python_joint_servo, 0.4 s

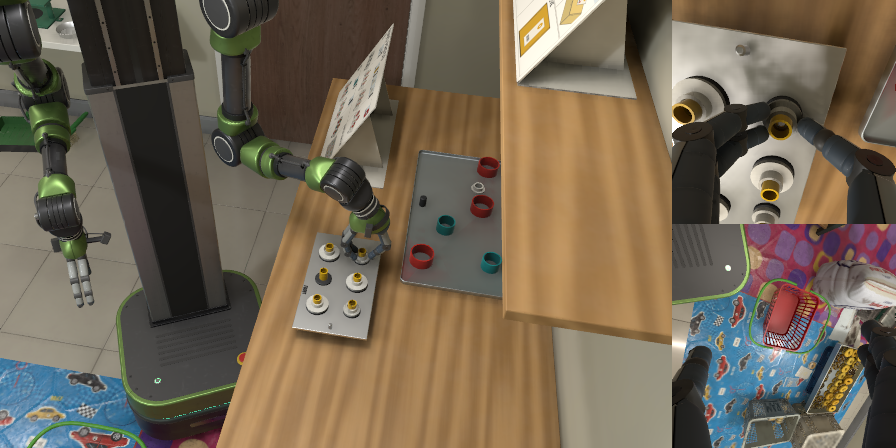R joints 0 -46 126 0 -100 0, 173 -220 784, 34 0 -94, 94 0 34, 126, tips 0 -75 146, 12 74 147, -12 74 147. L joints 30 -13 122 -22 -80 -147, 344 421 880, -4 -5 -100, 41 91 -6, 24, tips 0 21 145, 12 -20 146, -12 -20 146. Torso joints 658. Base. Camera 1271 18 2012, -66 23 -72, 31 95 3
right.servo_j([0.000, -0.798, 2.198, 0.000, -1.754, 0.000])
right.gripper.move(0.126)
right.move_thumb(0.000, -0.075, 0.146)
right.move_index(0.012, 0.074, 0.147)
right.move_middle(-0.012, 0.074, 0.147)
left.servo_j([0.525, -0.219, 2.131, -0.377, -1.397, -2.563])
left.gripper.move(0.024)
left.move_thumb(0.000, 0.021, 0.145)
left.move_index(0.012, -0.020, 0.146)
left.move_middle(-0.012, -0.020, 0.146)
torso.move(0.658)
base.move(0.000, 0.000, 0.000)

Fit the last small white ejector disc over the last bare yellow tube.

left.servo_j([0.527, -0.215, 2.151, -0.375, -1.418, -2.573])
left.gripper.move(0.030)
left.move_thumb(0.000, 0.024, 0.145)
left.move_index(0.012, -0.024, 0.146)
left.move_middle(-0.012, -0.022, 0.146)
